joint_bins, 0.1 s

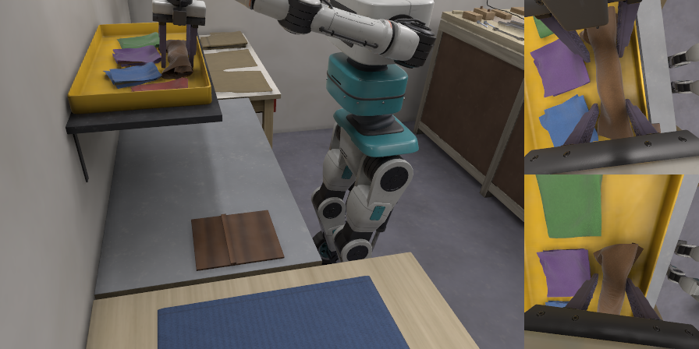R joints 105 4 -81 36 -87 98 -56, 630 -73 373, 13 12 -98, -99 2 -12, 62. L joints 106 -1 -81 30 93 -98 -59, 631 49 373, 12 -13 -98, -99 2 -13, 61. Torso joints 403. Base. Camera 657 1172 756, -19 -80 -56, -97 22 1

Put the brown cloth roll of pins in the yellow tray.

128 128 128 128 128 128 128 124 128 128 128 128 128 128 128 122 128 128 128 128
